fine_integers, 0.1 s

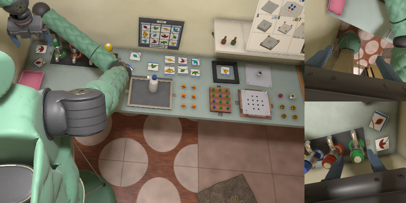R 792 12 974, 0 0 -100, 17 99 1, 58. L 444 -36 1347, 0 0 -100, 0 -100 0, 110. Camera -303 -366 2200, 47 -10 -88, -11 -99 6
79211,1198,97417,2697,31263,77,5810,44356,-3642,134707,-31396,-1,30,11000

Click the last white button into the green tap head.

74902,2000,99936,2708,31336,-6,7002,44284,-3649,134724,-31385,4,31,11000
